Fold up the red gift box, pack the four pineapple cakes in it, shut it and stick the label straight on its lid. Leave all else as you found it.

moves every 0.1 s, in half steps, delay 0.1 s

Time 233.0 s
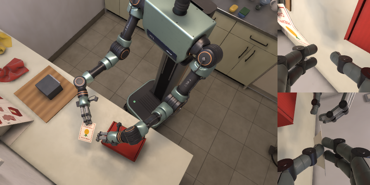C564 R452764333527518405489403478000t500492645i512505646m488506646e494741443 L471768310431572507569568476020t500519646i512482647m488482647e571743357

B472562473
B472563472
B471564472
B470565472
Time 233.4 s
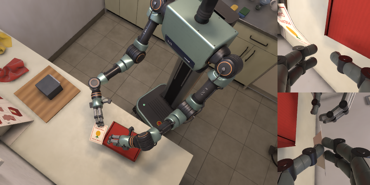C564 R469764330520519404487403479000t500492645i512505646m488506646e518741437 L486768306432572512567568471020t500519646i512482647m488482647e589743345

B471562473
B472560474
B476553478
B478547480
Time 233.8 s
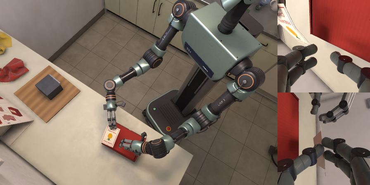C564 R487763327512519403486403480000t500492645i512505646m488506646e544741429 L502768300433572517564568465020t500519646i512482647m488482647e607743332

B482539483
B485532486
B490522490
B494513494
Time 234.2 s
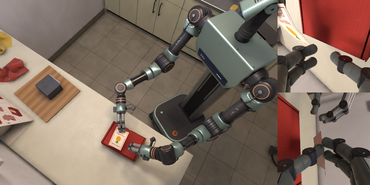C564 R498764323507519402485403480000t500492645i512505646m488506646e560741422 L512768296434572521562569462020t500519646i512482647m488482647e618743322

hold
hold
hold
hold
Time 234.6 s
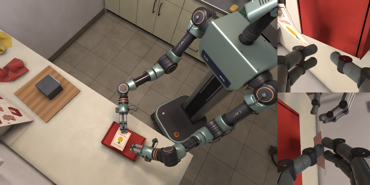C564 R499764322506519402484403481000t500492645i512505646m488506646e563741421 L513768295434572521562568462020t500519646i512482647m488482647e620743321

hold
hold
hold
hold
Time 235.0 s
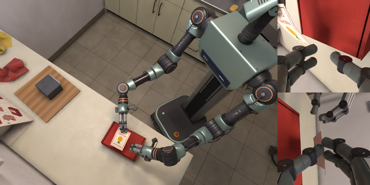C564 R499764323506519402484403481000t500492645i512505646m488506646e563741421 L513768296434572521562568462020t500519646i512482647m488482647e620743321

hold
hold
R498516512507500496500
R496534520517498493500
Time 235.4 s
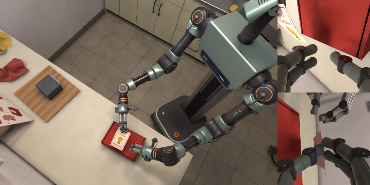C564 R499764323506519402484403481000t500492645i512505646m488506646e563741421 L513768296434572521562568462020t500519646i512482647m488482647e620743321

R495544515524498489500
R498544508529498486500 L496500505
R503538505532498483500 L476508516
R506532508534498483500 L451516529
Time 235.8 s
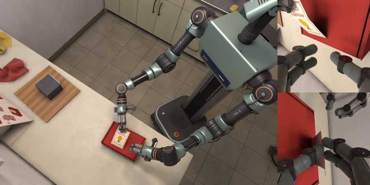C564 R498772325509533406477409466000t500492645i512505646m488506646e561740421 L513769296434572521562568462020t500519646i512482647m488482647e620743321

R507528511535498481500 L438522540500498500500
R503522509532498483500 L437522541
R503512505522498490500 L442522539
R503502503 L451520531
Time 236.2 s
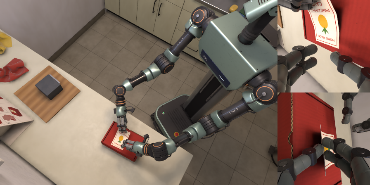C564 R499780327516553416467423445000t500492645i512505646m488506646e557736417 L501773303434572521562568462020t500519646i512482647m488482647e611739326

L458520529
R504496501500500500500 L465516525
L480508517
L494502505
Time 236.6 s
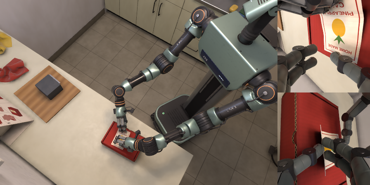C564 R499780327517555419466426442000t500492645i512505646m488506646e556735417 L491778309434572521562568462020t500519646i512482647m488482647e604734328

hold
hold
hold
hold
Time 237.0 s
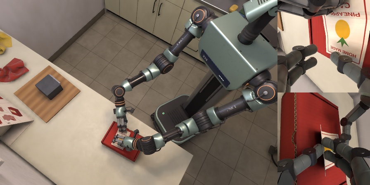C564 R499780327517555419466426442000t500492645i512505646m488506646e556735417 L490778309434572521562568462020t500519646i512482647m488482647e603734328

hold
R504496499
hold
hold
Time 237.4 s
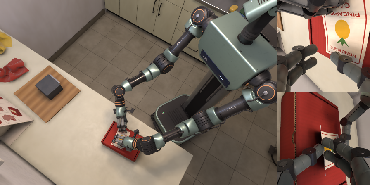C564 R499780327517555419466426442000t500492645i512505646m488506646e556735417 L490778309434572521562568462020t500519646i512482647m488482647e603734328

R504498501
hold
R502494501494500505500 L509490499
R501484498483502509500 L521478492
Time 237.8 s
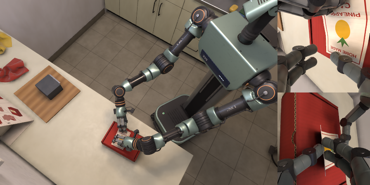C564 R500780327517555419466426442000t500492645i512505646m488506646e557735417 L490778309434572521562568462020t500519646i512482647m488482647e603734328

R501476496473504513500 L534470485
R502474494470504516500 L536468484
R502474492472506517500 L526478489
R503472490473510515500 L512494493
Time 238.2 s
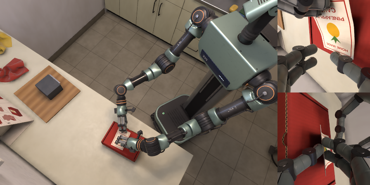C564 R499776326512543411472415455000t500492645i512505646m488506646e560739419 L496774306434572521562568462020t500519646i512482647m488482647e607737328

R504482493483510507500 L501508498
R506504502505506497500 L495512503
R506518508521502487500 L490512505
R505524510528500483500 L487510509
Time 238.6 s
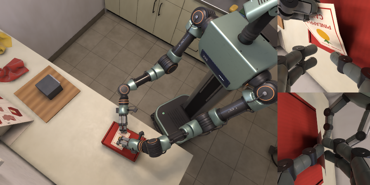C564 R500773324504535406474410465000t500492645i512505646m488506646e565742421 L497774306434572521563568462020t500519646i512482647m488482647e607737328

R505522510528498483500 L486508510
R504520507528498483500 L486508512
R505514506523498486500 L483508514
R503506503 L483508514
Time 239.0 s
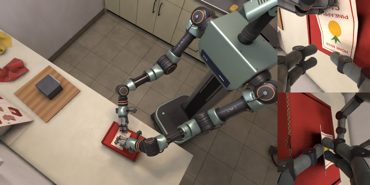C564 R500779326510551415464422449000t500492645i512505646m488506646e562739418 L493777307434572521563568462020t500519646i512482647m488482647e605736328

L488504511
L496500505
hold
hold
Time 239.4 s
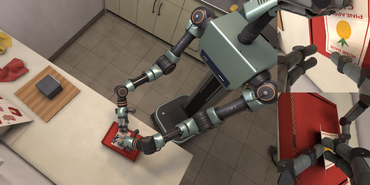C564 R500780327512555418462426445000t500492645i512505646m488506646e561738417 L490778309434572521562568462020t500519646i512482647m488482647e603734329

hold
L502506501
L502516501
L502522499
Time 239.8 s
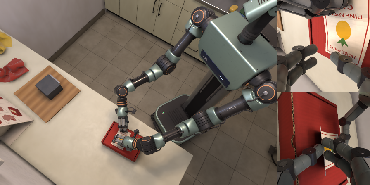C564 R501780327512555418462426445000t500492645i512505646m488506646e561738417 L490779309434572521562568462020t500519646i512482647m488482647e603734329

L504520499
L504516501
L506514502
L506514502t500504501
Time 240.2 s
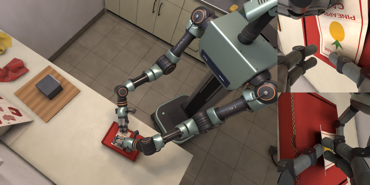C564 R501780327512555418462426445000t500492645i512505646m488506646e561738417 L491783309434572521562568462017t500516645i512482647m488482647e603734328

L508516500t500506502
Lt500508503
Lt500510503
Lt500512504
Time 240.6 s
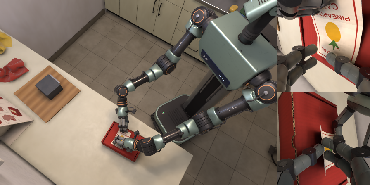C564 R501780327512555418462426445000t500492645i512505646m488506646e561738417 L491784309433572521562569462013t500512643i512482647m488482647e603734328

Lt500514504
Lt500515504
Lt500516505
Rt500506497i500495498m500497499 Lt500517505
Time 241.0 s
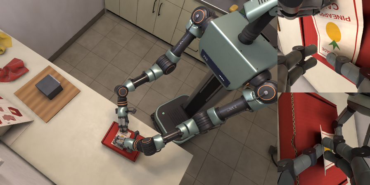C564 R501780327512555418462426445000t500492645i512505646m488506646e561738417 L491784309433572521562569462014t500513643i512482647m488482647e603734328

R501496498t500502499i500498499m500499499 L506512502t500518505
R499492496t500499500i500501500m500501500 Lt500519505
R497490495t500498500i500502500m500502500
R497492495t500496500i500504500m500504500 Lt500520505
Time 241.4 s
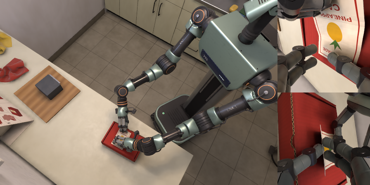C564 R501779326512555418462426445000t500492645i512505647m488507646e560738417 L491783309433571521562569462016t500515644i512482647m488482647e603734328

R500496500t500495500i500505500m500505500 Lt500520504
R503498505t500490500i500510500m500508500 Lt500521504
R505498510t500490500 Lt500522504
R507496511t500491500m500505501
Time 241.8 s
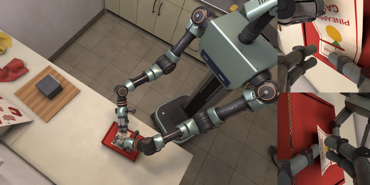C564 R500778326512555418462426445008t500485645i512510646m488511646e560738417 L491783309433571521562569462017t500516644i512482647m488482647e603734328

R510496514 Lt500522505
R508496515
R505498512i500501500m500501500 Lt500522505
Rt500501499
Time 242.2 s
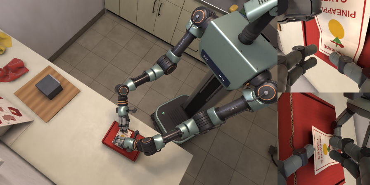C564 R501778328512555417463425445022t500477646i512516646m488516647e562739418 L491783309433571521562569462019t500518644i512482647m488482647e603734328

Rt500502499
hold
Rt500503499
hold
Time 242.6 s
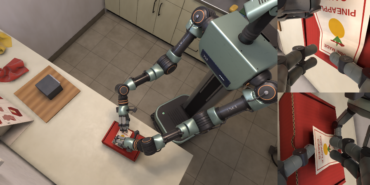C564 R502778328512555417463425445022t500478645i512517646m488517647e562739418 L491783309433571521562569462019t500518644i512482647m488482647e603734328

Rt500503500
Rt500503500 Lt500521505
hold
Lt500520505
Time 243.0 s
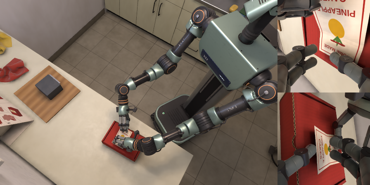C564 R502778328512555417462426445020t500480645i512517646m488517647e562739418 L491783309433571521562569462019t500518645i512482647m488482647e603734328

Lt500520504
hold
Lt500519504
Rt500501500
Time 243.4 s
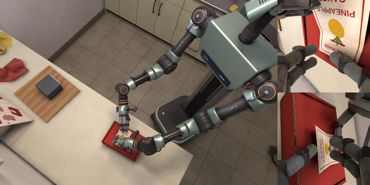C564 R502778329512555418462426445018t500481645i512517646m488517647e562739419 L491783309433571521562569462019t500518645i512482647m488482647e603734328

hold
hold
R499502498 Lt500519504
R497502497
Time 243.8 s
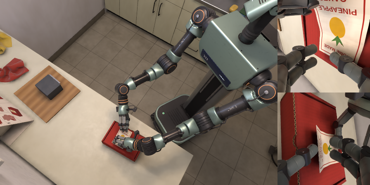C564 R502778329512555418462426445018t500482645i512517646m488517647e562739419 L491783309433571521562569462019t500518645i512482647m488482647e603734328

hold
Lt500518504
hold
hold
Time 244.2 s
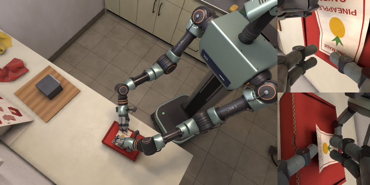C564 R501778328512555418462426445017t500482645i512517646m488517647e561739418 L491783309433571521562569462019t500518645i512482647m488482647e603734328

R505500506
R510500516
R513500527
R512498535
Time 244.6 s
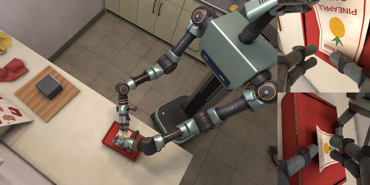C564 R502778330512555418462426445017t500482645i512517646m488517647e563740419 L491783309433571521562569462019t500518645i512482647m488482647e603734328

R504490547
R490478562 Lt500518504
R478470573 L504514501
R473466573 L504502501
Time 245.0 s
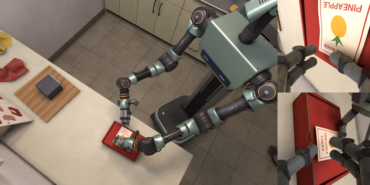C564 R503776340512555418462426445017t500482645i512517646m488517647e565744427 L491783309433571521562569462019t500518645i512482647m488482647e603734328

R481476555 L501492502
R492486527 L502486501t500515503
L504488499t500512502
L506494500t500507501
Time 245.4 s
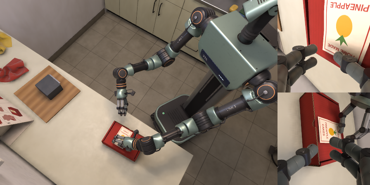C564 R498771351512555418462426445017t500482645i512517646m488517647e563745435 L490781309434572521562568462027t500526647i512482647m488482647e603734328

Lt500502501
Lt500499500
Lt500497500
Lt500496499
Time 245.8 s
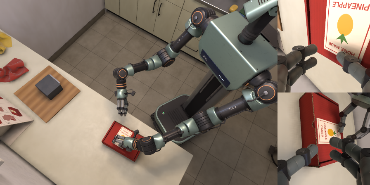C564 R499771351512555418462426445017t500482645i512517646m488517647e563745435 L491780309434572521562568462030t500529648i512482647m488482647e603734328

L502498501t500495499
R503498503 Lt500493499
Lt500494499
R503498503
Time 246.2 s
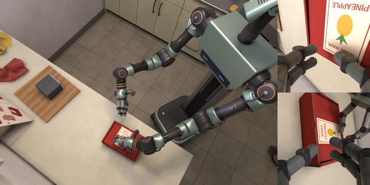C564 R499771351512555418462426445017t500482645i512517646m488517647e563745435 L491780309434572521563568462025t500524647i512482647m488482647e603734328

hold
Lt500499499
R502498501 L505498504502500501500
L513498519509504497500
L521500534519510491500
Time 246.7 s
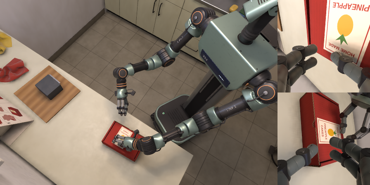C564 R499771351512555418462426445017t500482645i512517646m488517647e563745436 L491780309434572521562568462020t500520646i512482647m488482647e603734328

L527500542522512488500
L526502537522512490500
L517510526
L508518509
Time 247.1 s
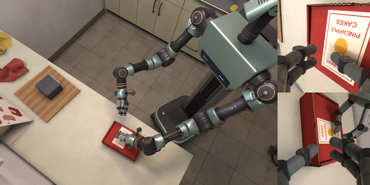C564 R499771351512555418462426445017t500482645i512517646m488517647e563745436 L495781317441572536565569467020t500519645i512482647m488482647e603734328

L506520502
L507514496
L505512497
L502504499
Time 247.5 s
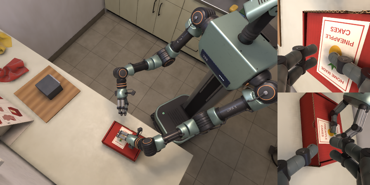C564 R499771351512555418462426445017t500482645i512517646m488517647e563745436 L496784318441572538564570468016t500515644i512482647m488482647e604734327

L500488500t500507503
L498476506503502497500t500508504
L505478518509504492500t500507503
L514486529514508488500t500501501
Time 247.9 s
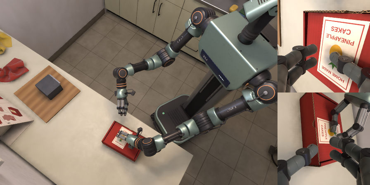C564 R499771351512555418462426445017t500482645i512517646m488517647e563745436 L496782318442572538565569468020t500519646i512482647m488482647e603734327

L521496536519510485500t500498499
L517498532517510486500
L511508520511506491500
L506518508
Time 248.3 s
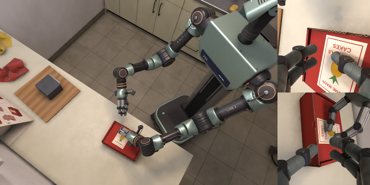C564 R499771351512555418462426445017t500482645i512517646m488517647e563745436 L499781325452572550570566472021t500520646i512482647m488482647e601732327

L507520498
L507516496
L506512495
L503506497t500506502
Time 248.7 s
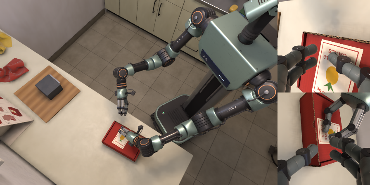C564 R499771351512555418462426445017t500482645i512517646m488517647e563745436 L500784326453572552570566473015t500515644i512482647m488482647e600731326

L501496498t500508503
L500486500t500509503
L499478502t500509503
L501476502t500507502
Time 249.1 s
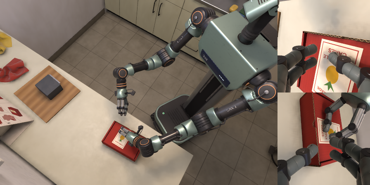C564 R499771351512555418462426445017t500482645i512517646m488517647e563745436 L500783325453572552570565473018t500517645i512482647m488482647e600731326

Lt500502500
L503492503t500497499
hold
hold
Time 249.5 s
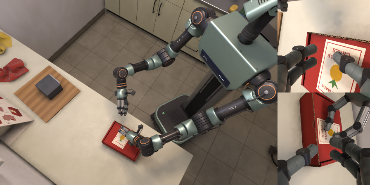C564 R499771351512555418462426445017t500482645i512517646m488517647e563745436 L500780326453572551571565472023t500523646i512482647m488482647e600731326

L503504503
L506510506
L507514511
L508512509
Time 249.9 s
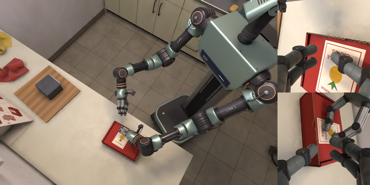C564 R499771351512555418462426445017t500482645i512517646m488517647e563745436 L500782326453572552571565473021t500520646i512482647m488482647e601732327

L507512504
L506512500
L507514498
L505516497
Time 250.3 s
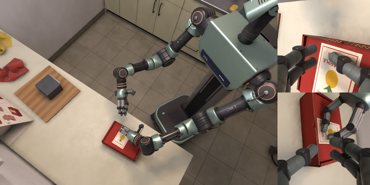C564 R499771351512555418462426445017t500482645i512517646m488517647e563745436 L501784327453572552570566472017t500516644i512482647m488482647e601732327

Lt500506502
Lt500509504
Lt500511504
Lt500512505
Lt500514505
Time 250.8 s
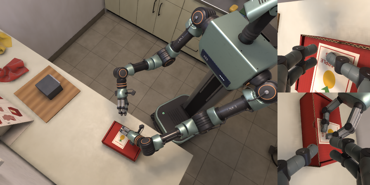C564 R499771351512555418462426445017t500482645i512517646m488517647e563745435 L501785327453572552570566473014t500513643i512482647m488482647e601732327

L500498500t500515505
L499488502t500516505
L501478502t500515504
L503474503t500513503
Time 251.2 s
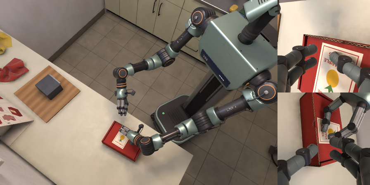C564 R499771351512555418462426445017t500482645i512517646m488517647e563745435 L500783327453572552570566473021t500520646i512482647m488482647e601732327

L503480503t500508501
Lt500498499
Lt500491498
Lt500490498
